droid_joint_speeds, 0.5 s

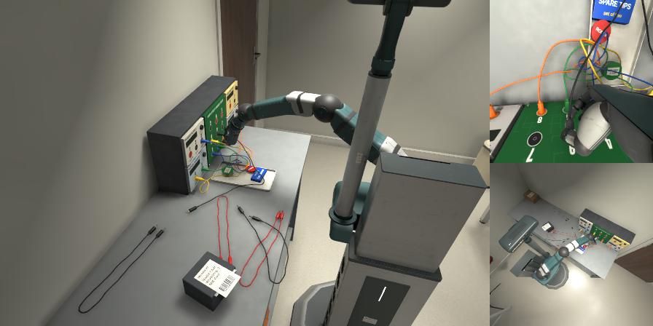R joints -71 54 60 30 -150, 346 736 121, 58 74 -34, -45 -7 -89, 0, tips 18 36 106, 20 53 108, 6 44 69. Torso joints 620. Base. Camera -834 278 857, 78 23 -58, 29 -96 0

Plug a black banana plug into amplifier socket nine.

[-0.01, 0.09, -0.17, 0.08, 0.01, 1.00, 0.000, 0.003, -0.002, 0.001, -0.002, 0.000, 0.000, 0.000, -0.006, 0.000, 0.000, 0.000, 0.000]
